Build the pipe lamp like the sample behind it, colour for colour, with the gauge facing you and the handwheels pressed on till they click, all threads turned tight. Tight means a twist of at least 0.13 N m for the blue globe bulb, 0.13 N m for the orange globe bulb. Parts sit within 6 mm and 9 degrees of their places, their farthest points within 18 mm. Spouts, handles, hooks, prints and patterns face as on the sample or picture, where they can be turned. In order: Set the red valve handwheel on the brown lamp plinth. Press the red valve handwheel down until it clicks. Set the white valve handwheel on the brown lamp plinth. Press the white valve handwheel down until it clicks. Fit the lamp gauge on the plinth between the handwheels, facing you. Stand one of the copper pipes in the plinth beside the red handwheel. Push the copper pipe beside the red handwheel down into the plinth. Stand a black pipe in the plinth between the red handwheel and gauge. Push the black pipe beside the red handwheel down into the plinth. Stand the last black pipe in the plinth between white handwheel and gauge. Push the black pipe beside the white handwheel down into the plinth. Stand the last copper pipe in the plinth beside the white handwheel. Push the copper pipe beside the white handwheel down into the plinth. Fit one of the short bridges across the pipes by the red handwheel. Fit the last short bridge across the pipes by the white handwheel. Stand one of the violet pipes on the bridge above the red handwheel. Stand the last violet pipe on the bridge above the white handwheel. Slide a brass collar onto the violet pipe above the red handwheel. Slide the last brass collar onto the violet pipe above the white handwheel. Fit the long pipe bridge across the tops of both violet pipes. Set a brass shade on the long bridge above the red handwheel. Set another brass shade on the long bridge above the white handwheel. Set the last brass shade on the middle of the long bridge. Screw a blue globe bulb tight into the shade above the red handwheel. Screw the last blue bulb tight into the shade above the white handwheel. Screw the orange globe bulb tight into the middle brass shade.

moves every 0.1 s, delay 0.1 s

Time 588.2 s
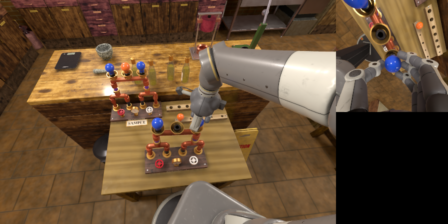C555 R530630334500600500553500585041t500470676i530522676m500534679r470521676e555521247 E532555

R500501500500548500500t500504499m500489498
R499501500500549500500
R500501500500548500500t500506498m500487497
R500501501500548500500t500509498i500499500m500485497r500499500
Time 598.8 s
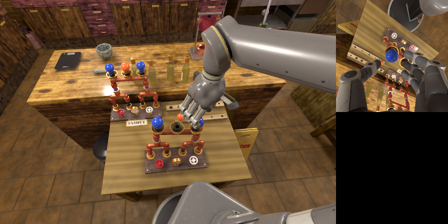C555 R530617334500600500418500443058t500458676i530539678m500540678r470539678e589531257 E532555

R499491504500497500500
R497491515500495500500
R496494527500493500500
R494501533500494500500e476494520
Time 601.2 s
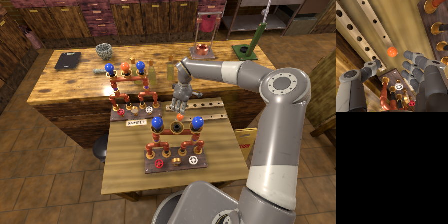C555 R521686393500600499454500411058t500458676i530539678m500540678r470539678e578577324 E532555

R500525499501497500500e501514506
R501515500
R500507500
R500502500500500500500
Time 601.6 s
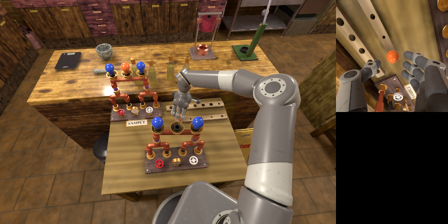C555 R521699393500600500458500409058t500458676i530539678m500540678r470539678e578584326 E532555

hold
hold
R500503500
R499508500
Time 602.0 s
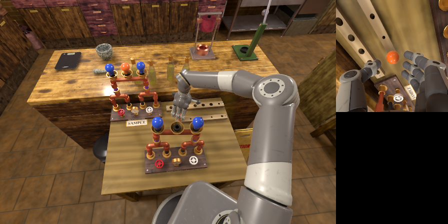C555 R521700393500600500458500409058t500458676i530539678m500540678r470539678e578585327 E532555

R499516499500499500500
R499521499
R500521500
R500517500
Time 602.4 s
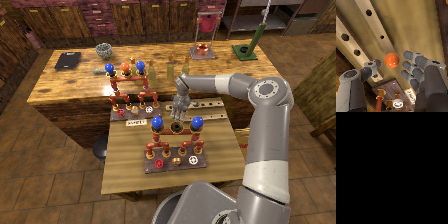C555 R521708393500600500459500409058t500458676i530539678m500540678r470539678e577590329 E532555

R500512499
R500508500
R500505500
hold
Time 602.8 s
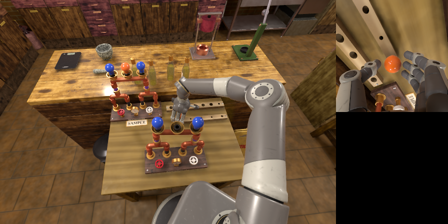C555 R521712393500600500459500409058t500458676i530539678m500540678r470539678e577592330 E532555

hold
hold
R500499500t500508500i500492500m500492500r500492500
R501499500t500512500i500488500m500488500r500489500
Rt500501500i500499500m500499500r500500501
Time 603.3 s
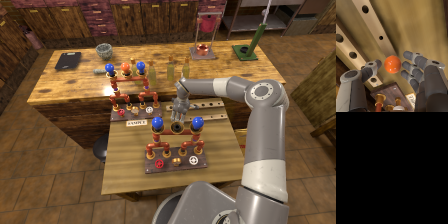C555 R521712393500600500459500409051t500461676i530535678m500536678r470536678e576592330 E532555

R502500500t500508498i500497499m500496499r500497499
Rt500518495i500493498m500491498r500492498
Rt500530490i500484496m500483496r500483496
Rt500527490i500486496m500481495
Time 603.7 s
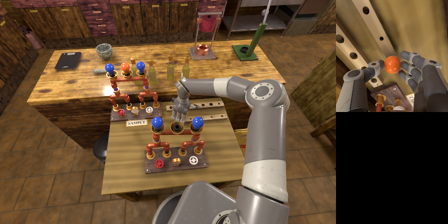C555 R521712393500600500459500409041t500470675i530528677m500535678r470528677e577592330 E532555

Rt500524491i500489497m500474493r500489497
R500496499t500519493i500494499m500470492r500494499
R500489499t500516495i500497500m500477495r500497500
R500477500t500513496i500500501m500478495r500500501e504489495
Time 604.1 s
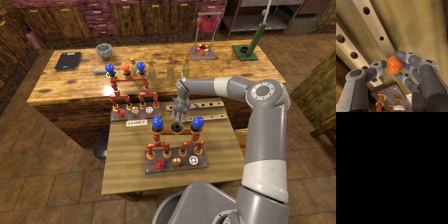C555 R521711393500600500459500409040t500475674i530518675m500539679r470518675e577591329 E532555

R500466500500498500500t500510497i500502501m500480496r500502501
R500457500500495500500t500507498i500503501m500482496r500503500
R500451500500493500500t500505499i500505502m500484497r500504501
R500449498499493500500t500503500i500506502m500485497r500505502e503474487
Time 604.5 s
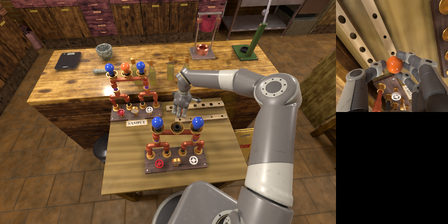C555 R521695393500600501463501407041t500474674i530519675m500539679r470520675e578583326 E532555

R500449496499493500500t500503499e503475487
R499450494499493500500t500502499e502473485
R498450490500492500500t500502499m500488497r500502500e501472483
R497451485500492500500t500504499m500486497e501472481
